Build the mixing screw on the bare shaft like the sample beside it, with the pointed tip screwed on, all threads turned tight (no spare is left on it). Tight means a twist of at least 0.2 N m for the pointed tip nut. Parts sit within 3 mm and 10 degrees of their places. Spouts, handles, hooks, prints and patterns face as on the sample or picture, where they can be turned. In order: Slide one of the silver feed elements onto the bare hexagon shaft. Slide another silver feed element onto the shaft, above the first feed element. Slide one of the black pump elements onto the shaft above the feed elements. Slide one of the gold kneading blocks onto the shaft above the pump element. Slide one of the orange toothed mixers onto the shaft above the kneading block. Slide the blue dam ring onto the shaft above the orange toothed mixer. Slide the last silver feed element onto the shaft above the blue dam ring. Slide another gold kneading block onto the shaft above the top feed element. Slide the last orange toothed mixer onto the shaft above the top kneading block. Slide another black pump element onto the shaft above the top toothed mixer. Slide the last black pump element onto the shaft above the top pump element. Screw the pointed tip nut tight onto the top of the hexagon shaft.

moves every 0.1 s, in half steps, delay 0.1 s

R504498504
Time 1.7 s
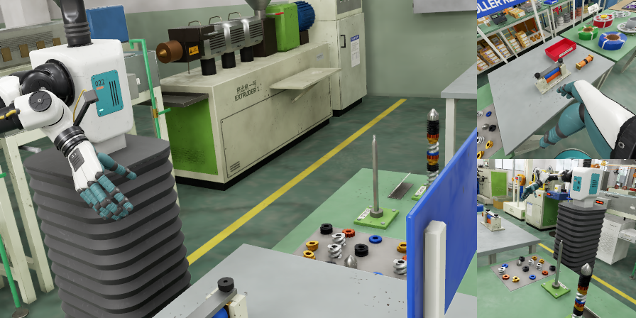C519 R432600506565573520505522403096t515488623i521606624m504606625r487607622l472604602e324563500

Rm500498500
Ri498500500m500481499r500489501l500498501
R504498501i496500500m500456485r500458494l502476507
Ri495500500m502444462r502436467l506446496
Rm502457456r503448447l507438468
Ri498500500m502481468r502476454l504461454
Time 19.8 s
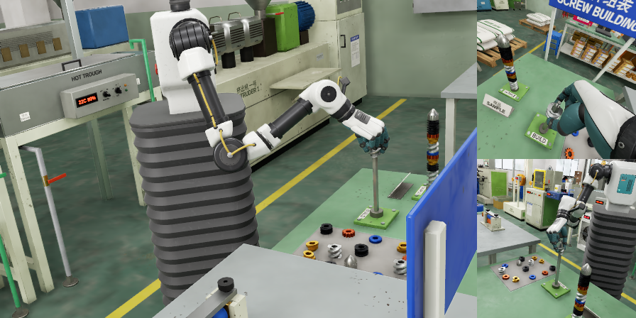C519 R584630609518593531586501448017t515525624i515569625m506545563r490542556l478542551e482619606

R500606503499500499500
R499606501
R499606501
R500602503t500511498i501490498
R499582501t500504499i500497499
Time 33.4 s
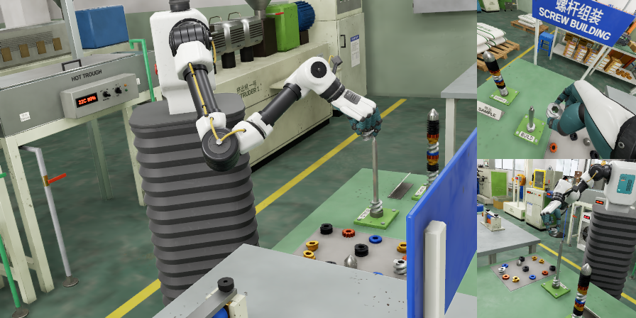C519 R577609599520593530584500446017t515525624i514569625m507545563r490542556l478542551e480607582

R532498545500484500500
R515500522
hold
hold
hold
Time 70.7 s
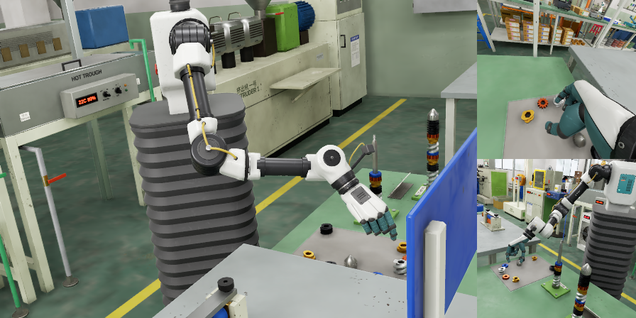C519 R575663544537592512532500405030t515516624i515578626m507543574r490540566l479539560e472608582

R498518443500516500500
R499508472500510500500
hold
hold
hold
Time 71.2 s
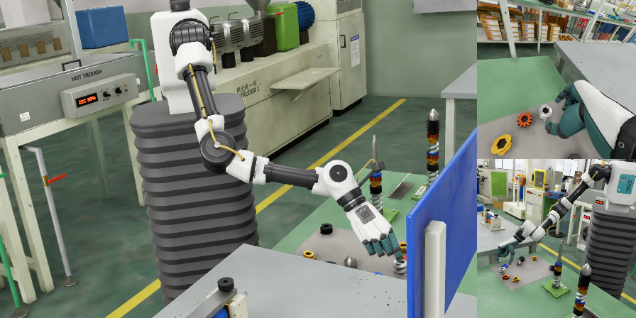C519 R575667534538592509522501402030t515516624i515578626m507543574r490540566l479539560e476607582

R514514499
R527532498497500500500
R526542502
R513538504t500506500i500494500
R504524504500500500500t500502500i501498500
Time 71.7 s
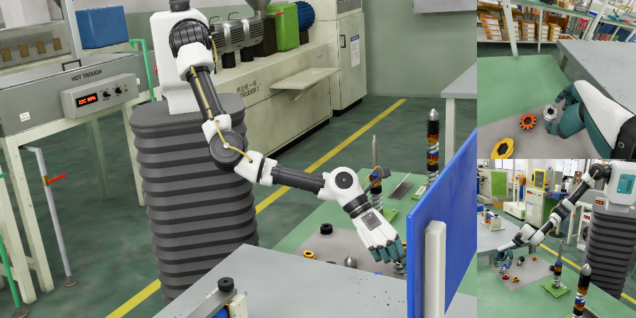C519 R579674534538592508522500402030t515516624i515578626m507543574r490540566l479539560e485609588

R503506503t500507499i501493499m500500499r500500499l500500499
R503496503t500504500i500494500m499500500r500501500l500500499
Ri500495500l500500501
Rt500503500i500496500m500500501r500500501l500500501
Rt500504500i500499500
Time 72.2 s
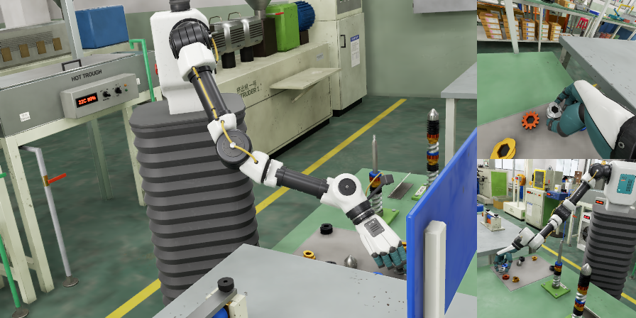C519 R580676534538592508522500402019t515523624i515570626m506543574r490541566l479539560e486609589

Rt500501500
Rt500504499i500494499m500500499r500500499l500500499
Rt500509498i501488497m500500497r500500497l500500497
Rt501513497i502485496l501500497
Rt501513497m500500497r500500497
Rt501514497m500500497r500500497l501501497
Rm500500497
R499492501m500500497r500500497
R499468501500498500500m500500497r500500497l500500498
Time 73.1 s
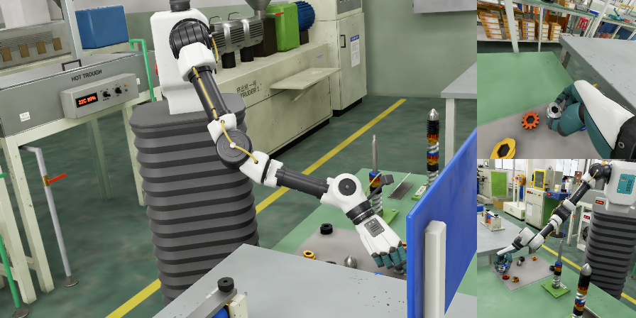C519 R580676534538592508522500402016t515524624i516568625m506543569r490540562l479540555e486610589

R499440501500494500500
R501418514500482500500m500500497r500501497l500500498
R500412527500472500500
R502418542500464500500
R502430554500462500500m500501498r499501499l500501499
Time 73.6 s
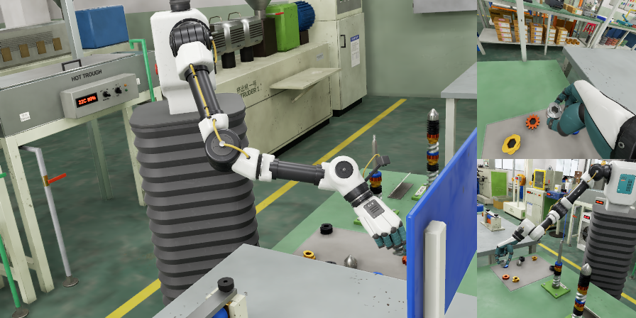C519 R580660537536592513536499407016t515524624i516568625m506543565r491541558l479540552e476605578

R504436558500460500500
R504442558500460500500
R504442558500462500500m500501499r500501499l500501499
R502442559503462500500
R504442558503460500500
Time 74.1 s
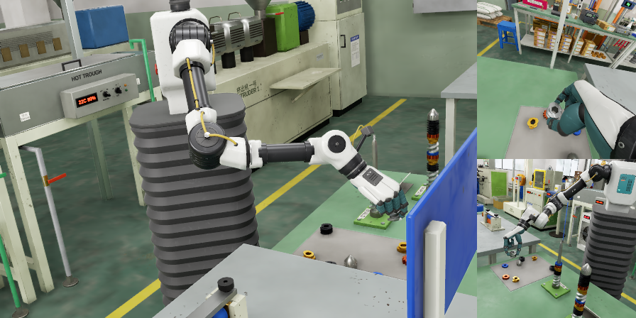C519 R581645552530592524565499424017t515524624i516568625m506545563r490542557l478541551e469596568

R505442556500460500500
R505440559500460500500
R505440559500462500500
R505442559500462500500
R505442559500462500500
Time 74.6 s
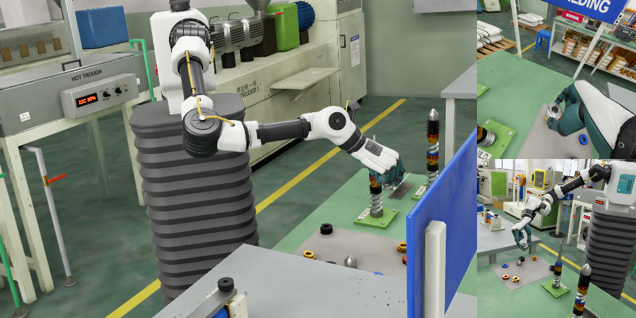C519 R582632566520592533586499448017t515524624i516568625m506545563r490542556l478542551e469586561

R507442558501462501500
R507440558501460501500
R505440559500460500500
R504442561501462499500
R505444565501462499500
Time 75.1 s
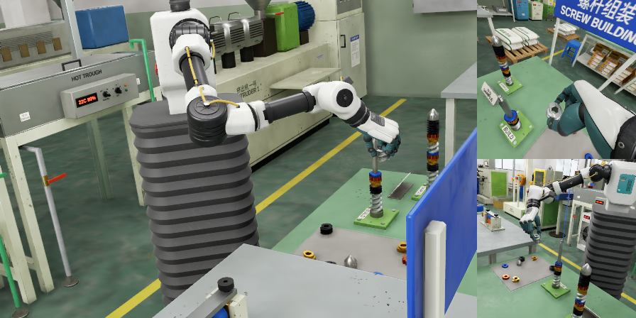C519 R583616582506592538599500484017t515524624i516568625m506545563r490542556l478542551e476579558

R506450571500462500500
R506462585500464500500t502514497i501487497r500501500
R508478595501468501500
R506492587501476501500
R504498566500484500500
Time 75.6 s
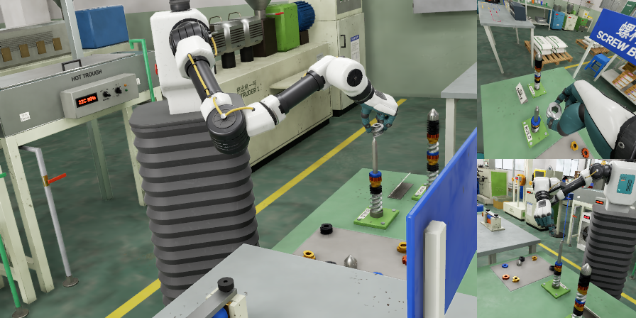C519 R584608600495592539599499513017t515525624i515568625m506545563r490543556l478542551e487590568

R500500535
R499498513
hold
hold
hold
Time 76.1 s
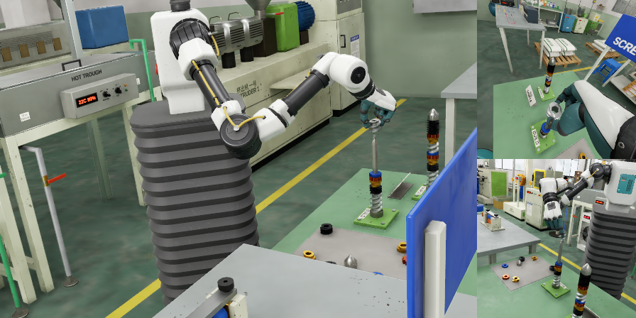C519 R585608609493592538598499520017t516525624i515568625m506545563r490543556l478542551e492597576

R497512503500502500500
R497530503500504500500
R496542502
R499544501
R499558501
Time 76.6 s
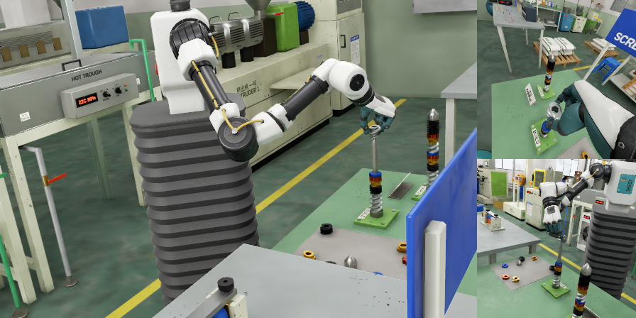C519 R584615609493592539598499519017t516525624i515568625m506545563r490543556l478542551e489601578

R497572503
R499582501
R499582501t500510498i501490498
R499568501t500503499i500496499
R499548501t500499500i500501500
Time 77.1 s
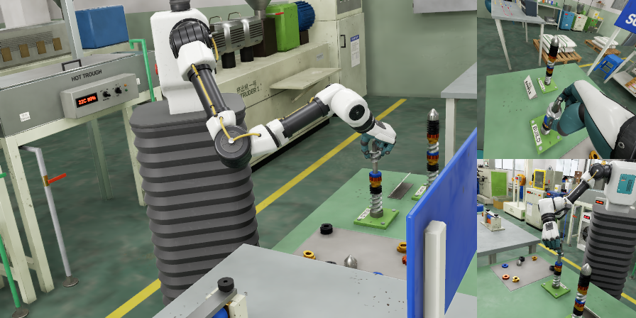C519 R584633609493592539598500519017t516525624i515568625m506545563r490543556l478542551e486607584

R500522503t500497500i500503500
Rt500495500i500505500
Rt500492500i501509500m500499505r500499502l500498504
Ri501506500m500499506r500498506l500499503
Rt499496500m500500506r500499504l501498506
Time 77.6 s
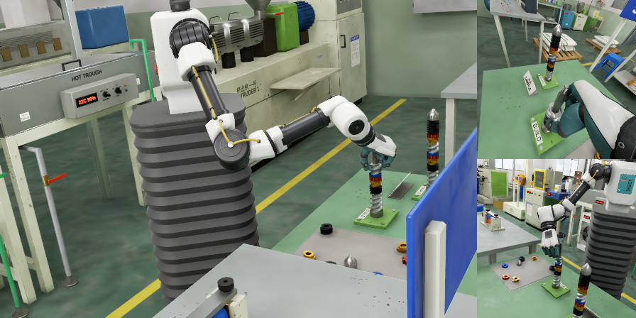C519 R584640609493592539598499518028t516518624i515576625m506544565r490542557l478541553e485609587

R500496497m500500506l500500503
R503492476m500500505r500498504l500500503
R504490449500504500500m500499504l500500502
R487496434500514500500
R466508433497526500500t500501500m500500501r500500502
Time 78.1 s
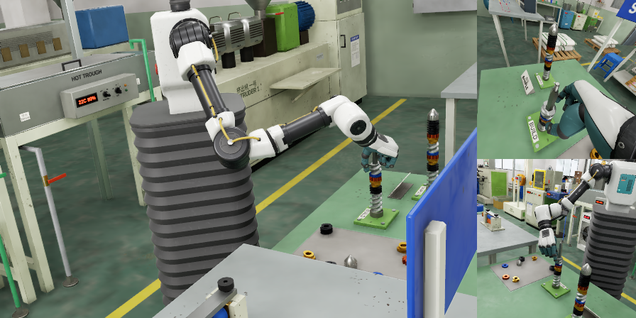C519 R585639602494592539599499516031t515515624i515578625m506544573r490539564l478540558e483604580

R447518448497536500500l500500501
R439522460499540499500m500500501r500501501
R435526467500540500500
R436526469500538500500l501499501
R439526468500538500500
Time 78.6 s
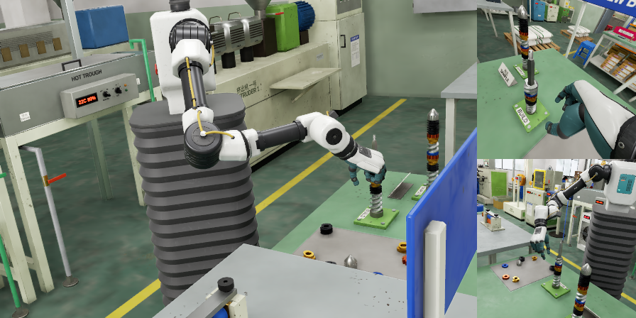C519 R573644590505592538599500487030t515516624i515578625m506544574r490540566l478540559e465597569

R441526467499540501500
R441528467499540501500
R439528468500540500500
R438526467500540500500
R439526468500540500500
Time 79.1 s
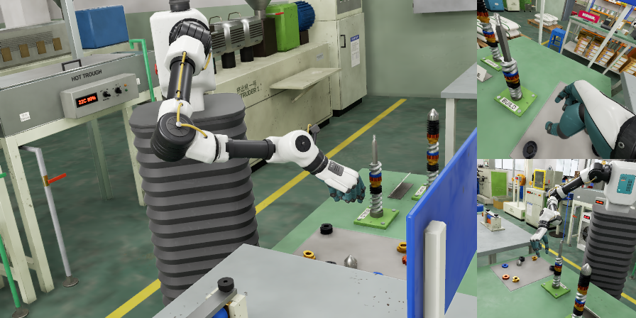C519 R556652580519593533587500451030t515516624i515578625m506543574r490540566l479539560e447586562

R442526468499540501500
R441528467499540501500
R441526467499540501500
R441526467500540500500
R442526468500540500500
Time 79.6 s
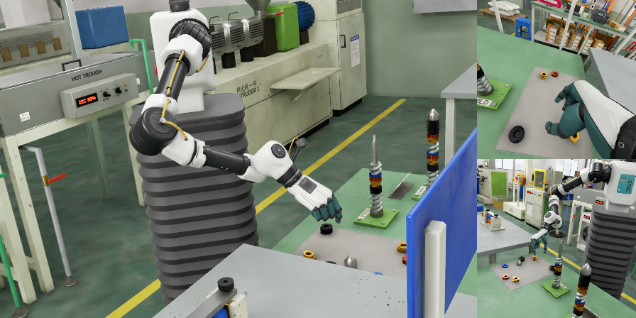C519 R542659572527593524567500426030t515516624i515578625m506543574r490540566l479539560e439584563

R441528467499540501500
R442526468500540503500
R444526470500538503500
R452522475500532500500
R467516483500524500500
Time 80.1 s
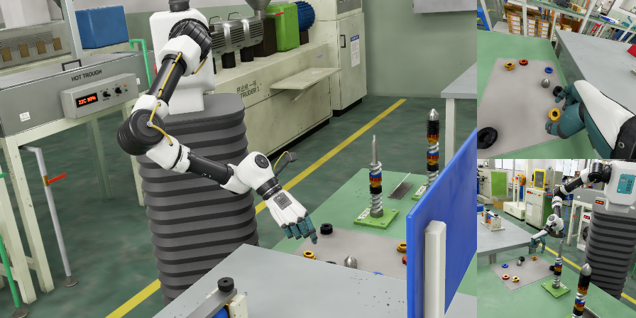C519 R526666562533593514538500407030t515516624i515578625m506543574r490540566l479539560e430585568

R481508491
R496500499499504501500
hold
hold
hold
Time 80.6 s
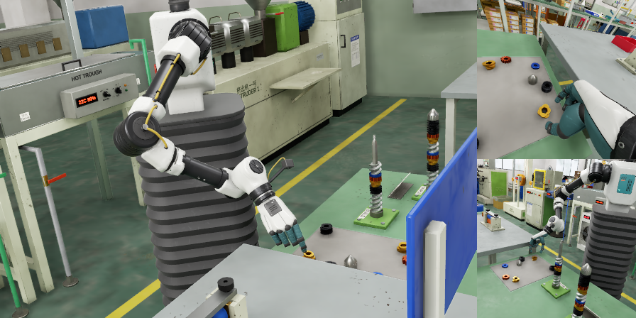C519 R522669560534593509527500404030t515516624i515578625m506543574r490540566l479539560e428586570

hold
R503498503
hold
hold
R503498503
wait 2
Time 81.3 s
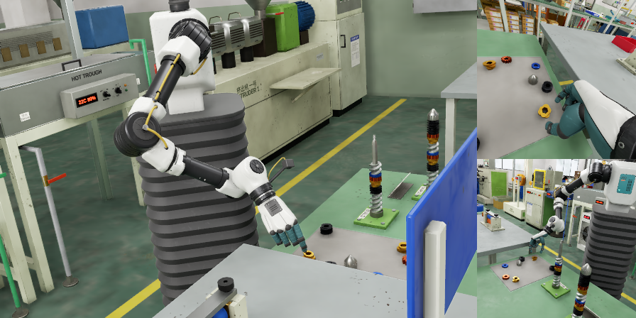C519 R522669560534593510527500404030t515516624i515578625m506543574r490540566l479539560e428587570

R517514499
R531530499
R528542502
R516540504t500506500i499494500
R507524504t500502500i500499500
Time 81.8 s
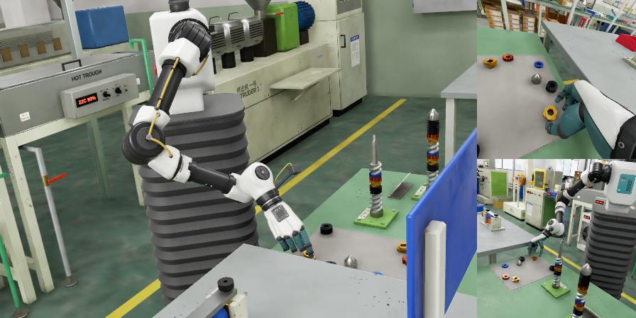C519 R526674559534593510527500404030t515516624i515578625m506543574r490540566l479539560e430596577

R506506503t500507499i500494499m500500499r500500499l500500499
R504498501t500504500i500495500m499500500r500500501l500501500
Ri500496500l500501500
Rt500503500i500497500r500500501l500500501
Rt500504500i500495500
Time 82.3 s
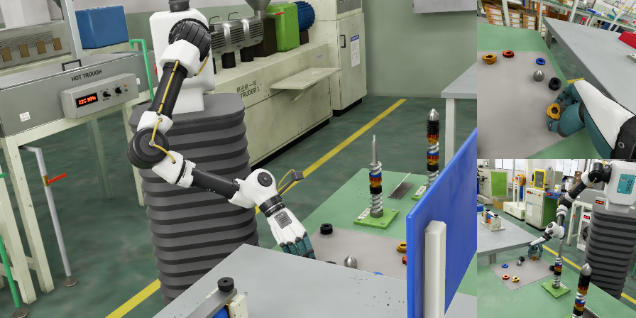C519 R527678560534593510527500404020t515522624i515571625m506543574r490540566l479539560e431600581

Rt500499500m501500500
Rt500504499i500496499r500500499l500500499
Rt501510498i501492498m500500497r500500497l500500497
Rt502516497i502488497l501500497
Rm500500497r500500497
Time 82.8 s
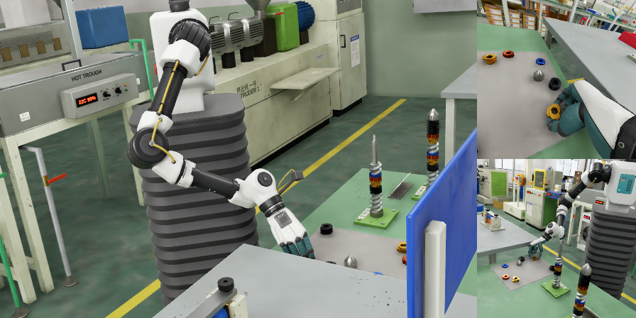C519 R527678560534593510527500404018t515524624i515569625m506543573r490540565l479539558e431600581

Rt501514497i501486497m500500497r500500497l501501497
Rm500500497
R503492503m500500497r500500497
R501470501m500500497r500500497l500500498
R504442504500496500500
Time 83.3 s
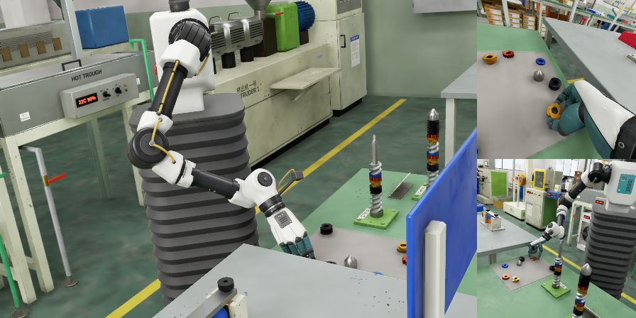C519 R527677560534593510527500404017t515525624i515569625m506543568r491540561l479540555e430598579

R519424512500484500500m500500497r499501497l500500498
R538422524500472500500
R557432536500466500500m500501497l500501498
R565446544500464500500
R573452548500462500500r500501499
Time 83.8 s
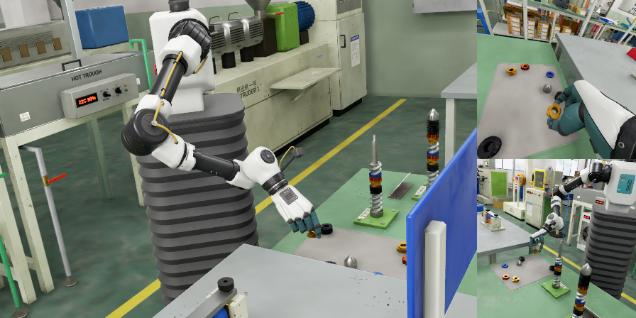C519 R534661564532593515543500410017t515525624i514569625m506544564r490541558l479540552e435584565

R573456548500462500500
R571454550500462500500
R568450550500462500500m500501499r500501499l500501499
R566442553500460500500
R563436553500462500500
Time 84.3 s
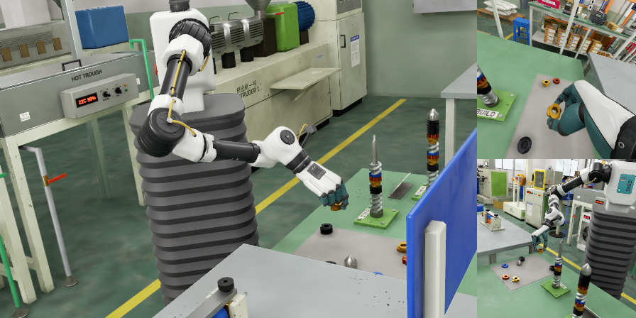C519 R551649576525593525571500429017t515525624i514569625m506545563r490542557l478541551e446585562

R559430554500462500500
R557422556500462500500
R553416555500464500500
R549412553500470500500
R543408551500474500500
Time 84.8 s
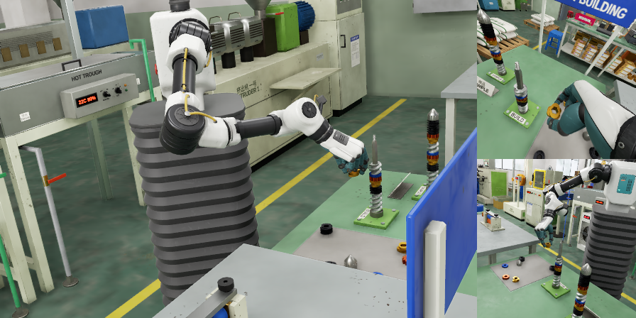C519 R566631590515593532590500457017t515525624i514569625m506545562r490542556l478542551e459583559

R540408548500476500500
R544426546500480500500
R549448550500482500500
R550466552500482500500
R549482548499486499500
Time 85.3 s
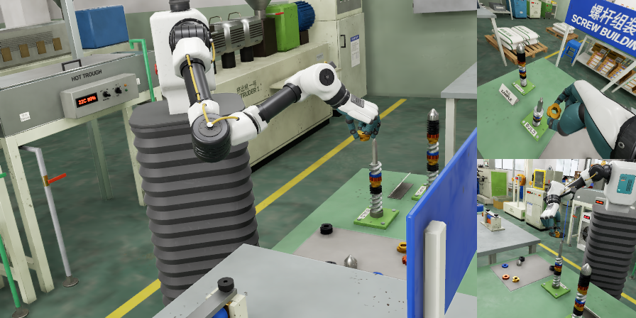C519 R578611603508593535597500477017t515525624i514569625m506545562r490542556l478542551e481600574

R537496537500490500500
R519500520
hold
R497496500
hold
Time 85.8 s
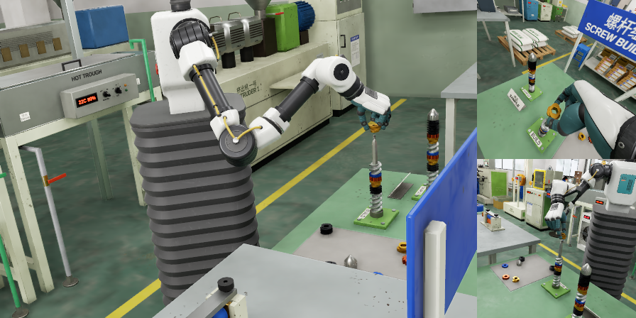C519 R585610609505593536599501484017t515525624i514569625m506545562r490542556l478542551e489606585

hold
hold
R496496504
hold
Rt500513497i503486496r500501500
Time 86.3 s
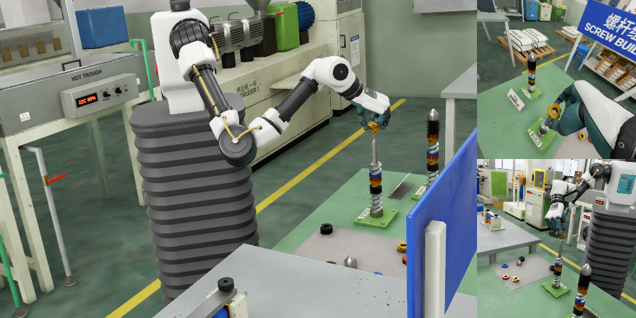C519 R584610609506593536599500483017t515525624i514569625m506545562r490542556l478542551e488606585

hold
hold
R500514503
R501532501
R499546501
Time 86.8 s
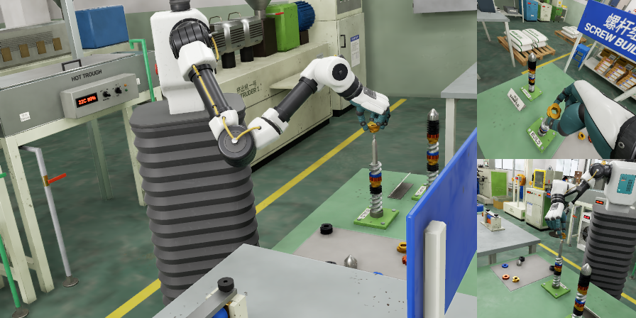C519 R584611609506593536599500483017t513525624i516569625m506545562r490543556l478542551e488606585

R499550501499502499500
R499564501
R500574503t502510498i501490498
R500570503500500500500t500504499i500497499
R500552503t500499500i500501500
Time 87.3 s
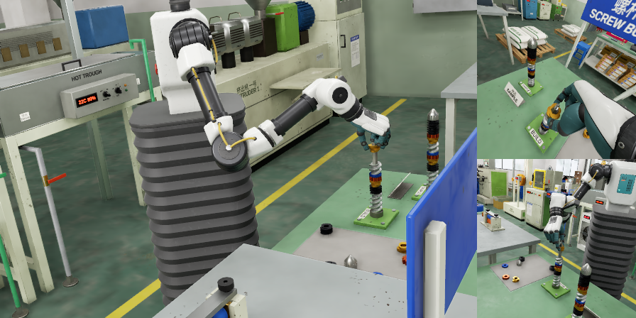C519 R584629609506593535598500483018t514524624i516569625m506545562r490543556l478542551e481613592

R499528501t499497500i500503500
Rt500496500i501505500
Rt501492500i500509500m500499505r500498504l500498504
Rt501494500i499506500m500498507r500499504l500499503
Rt501496500m500499508r500498507l501498506
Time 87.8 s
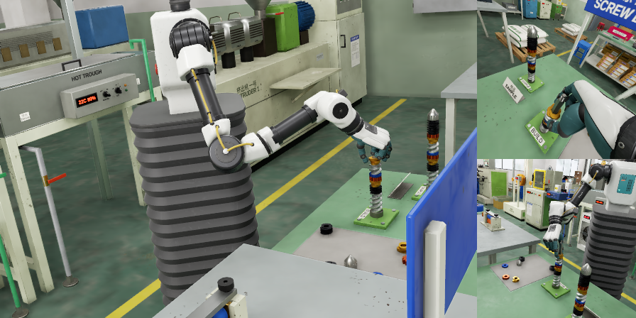C519 R584634609506593535599500483025t514519624i516574625m506545563r490542557l478542551e480614594

Rm500499507l500499503
Rm500500505r500500504l500500503
R501496501r500500502l500500502
Rr500500502
Rm500500501
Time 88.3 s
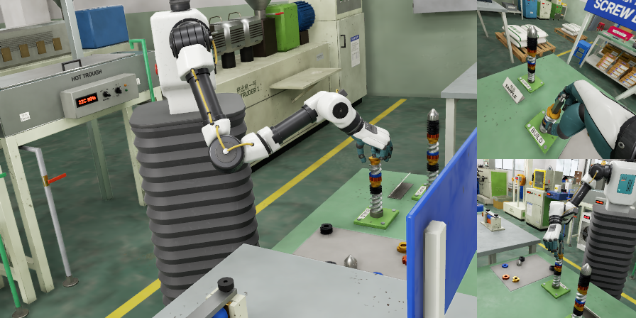C519 R584634609506593535598500483030t514515624i515578625m506543573r490541564l478540557e480614593

Rr500499502l500500501
hold
R497494489
R492490465l501499501
R489496438500504500500
R490510417500510500500
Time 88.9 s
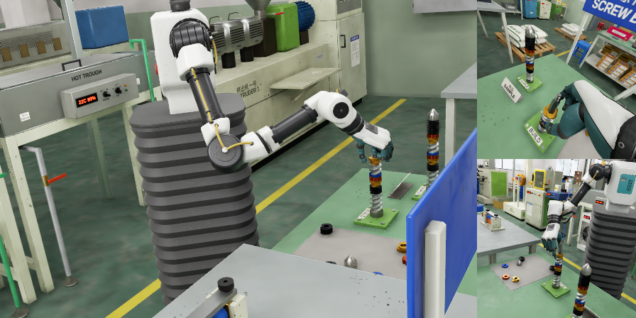C519 R584633606506593535598500483030t514515624i515578625m506543574r490540566l478539559e479612589

R493528407501518499500
R498544408501526499500
R499552412501530499500
R501556414500530500500
R501556414500530500500
